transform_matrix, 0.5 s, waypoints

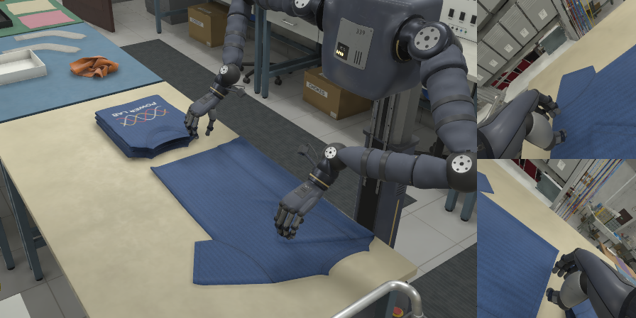R 388 -385 896, 11 0 -99, 99 0 11, 30, tips 15 24 124, 21 69 125, 4 70 125, -12 69 121, -28 71 109. L 450 169 896, 11 0 -99, -99 0 -11, 30, tips 15 -24 124, 21 -69 125, 4 -70 125, -13 -70 122, -28 -72 109. Base. Camera 1155 974 1783, -47 -70 -54, -83 56 0
right matrix: -0.004 0.994 0.110 0.388 1.000 0.004 0.000 -0.385 0.000 0.110 -0.994 0.896; gripper: 0.030; thumb: 0.015 0.024 0.124; index: 0.021 0.069 0.125; middle: 0.004 0.070 0.125; ring: -0.012 0.069 0.121; little: -0.028 0.071 0.109
left matrix: -0.002 -0.994 0.110 0.450 -1.000 0.002 -0.001 0.169 0.001 -0.110 -0.994 0.896; gripper: 0.030; thumb: 0.015 -0.024 0.124; index: 0.021 -0.069 0.125; middle: 0.004 -0.070 0.125; ring: -0.013 -0.070 0.122; little: -0.028 -0.072 0.109
base: 0.000 0.000 0.000

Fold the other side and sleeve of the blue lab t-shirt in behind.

right matrix: -0.007 1.000 0.001 0.530 1.000 0.007 0.000 -0.386 0.000 0.001 -1.000 0.876; little: -0.028 0.072 0.109
left matrix: -0.003 -1.000 0.012 0.634 -1.000 0.003 -0.003 0.129 0.003 -0.012 -1.000 0.876; middle: 0.005 -0.070 0.125
